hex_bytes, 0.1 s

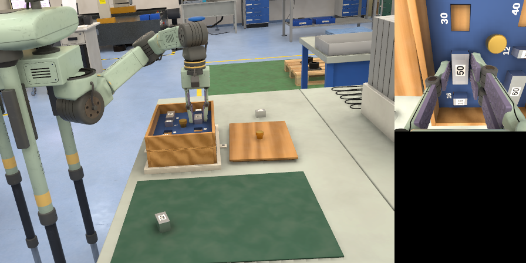R -30 410 1140, -2 100 0, -100 -2 2, 31. Base. Camera 1357, -3 38 93, 100 8 0

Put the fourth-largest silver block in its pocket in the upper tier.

7F47F97A6800800800ADA800800800
